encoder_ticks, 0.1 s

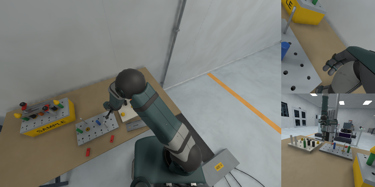R joints -50 46 113 -17 1, 402 430 126, 0 2 -100, 66 75 2, 36, tips 15 21 124, 24 72 125, 6 73 125. Torso joints 776. Base. Head 0 54. Camera 13 173 898, 59 0 -81, 0 -100 0
1481,2567,3338,1852,2062,36,15,21,124,24,72,125,6,73,125,776,0,0,2048,2048,2661

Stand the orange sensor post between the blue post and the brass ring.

1547,2560,3355,1846,2056,36,15,21,124,24,72,125,6,72,125,775,0,0,2048,2048,2661
